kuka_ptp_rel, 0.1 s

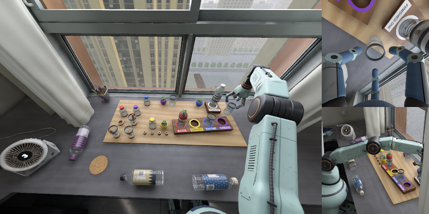R joints 26 55 38 4 74 -32, 610 -309 135, 6 -4 -100, 99 10 6, 72, tips 0 -44 147, 38 22 147, -38 22 146. Torso joints 204. Base. Camera 55 212 691, 67 1 -74, 2 -100 0

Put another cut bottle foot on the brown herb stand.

PTP_REL {A1 -0.08, A2 0.50, A3 -0.05, A4 -0.01, A5 -0.45, A6 0.05}
GRIP(72.1)
